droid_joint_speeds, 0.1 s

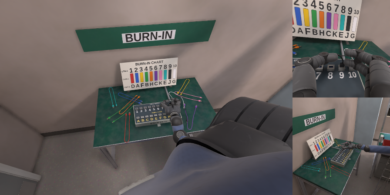R joints -26 5 17 113 16 -21 97, 558 -590 107, 79 -53 -31, -53 -84 8, 16, tips 0 -20 158, 15 19 160, -15 19 160. Torso joints 941. Base. Head -35 50. Camera 114 -50 952, 53 -36 -77, -57 -82 0

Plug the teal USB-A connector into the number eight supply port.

[-0.12, 0.06, -0.09, 0.20, 0.12, -0.11, 0.02, 0.87, 0.000, 0.000, 0.000, 0.000, 0.000, 0.000, 0.000, 0.000, 0.000, -0.010, 0.000, 0.000, 0.00, 0.00, 0.00]
